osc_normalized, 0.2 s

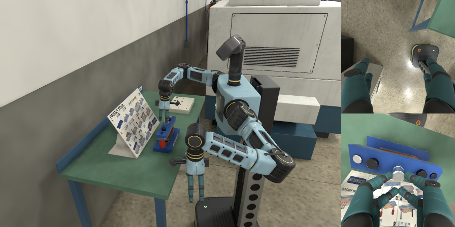R 427 -131 1024, 9 0 -100, 2 100 0, 21, tips 18 -18 131, 19 19 131, -19 7 127, -19 -7 127. L 299 481 1080, 0 0 -100, 0 -100 0, 112, tips 19 66 131, 19 -66 131, -19 -66 131, -19 66 131. Base. Camera 379 1137 1738, 0 -88 -47, -100 1 -3

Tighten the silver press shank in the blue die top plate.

[0.000, 0.004, -0.002, -0.005, -0.004, 0.013, 0.89, 0.000, -0.050, 0.016, 0.000, 0.061, 0.025, 0.000, 0.000, 0.000, 0.000, -0.013, 0.010, 0.000, 0.000, 0.000, 0.000, 0.000, 0.000, -1.00, 0.000, 0.000, 0.000, 0.000, 0.000, 0.000, 0.000, 0.000, 0.000, 0.000, 0.000, 0.000, 0.000, 0.000, 0.000]
